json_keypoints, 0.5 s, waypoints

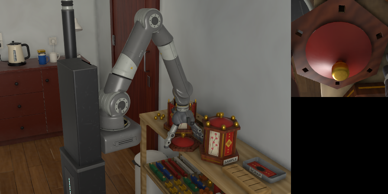R 456 1 21, 5 -1 -100, 99 -13 5, 152, tips 0 -96 174, 30 97 174, 0 97 175, -30 98 174. Base. Camera -559 -1283 826, 49 81 -33, 85 -52 0
{"arm": {"points": [450.7, 2.3, 140.8, 371.1, 12.6, 16.9, 541.7, -9.8, 25.1], "thumb": [0.0, -95.9, 173.9], "index": [30.3, 97.2, 174.0], "middle": [0.0, 97.2, 174.8], "ring": [-30.3, 98.4, 173.6]}, "base": [0.0, 0.0, 0.000]}

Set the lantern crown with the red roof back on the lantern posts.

{"arm": {"points": [449.2, 1.6, 132.6, 372.0, 11.8, 8.3, 539.2, -10.1, 17.3], "thumb": [0.0, -74.6, 181.1], "index": [30.3, 87.0, 178.5], "middle": [0.0, 82.1, 180.6], "ring": [-30.3, 87.5, 178.5]}, "base": [0.0, 0.0, -0.001]}
